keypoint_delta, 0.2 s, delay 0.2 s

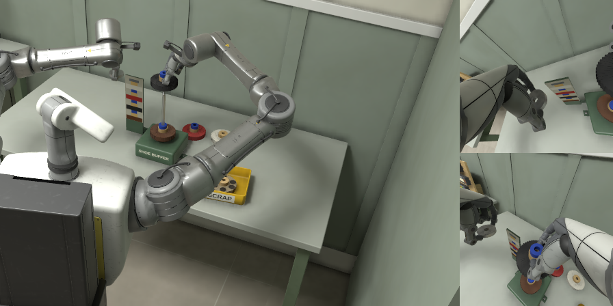R -131 881 1544, -46 89 -1, -3 0 100, 16, tips 16 27 122, 18 71 123, 7 49 68, -11 47 60. L -295 900 1571, 0 100 0, 14 0 -99, 26, tips 15 -20 122, 17 -77 124, 7 -49 68, -11 -47 60. Base. Camera 1929, 6 60 79, 99 -10 0

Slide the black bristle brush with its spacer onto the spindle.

R501532501500499515501499484t500514497i502487495m500499501r500499500 L500500500498499514502499485t503489498i502512496m500500500r500500500 B500500500
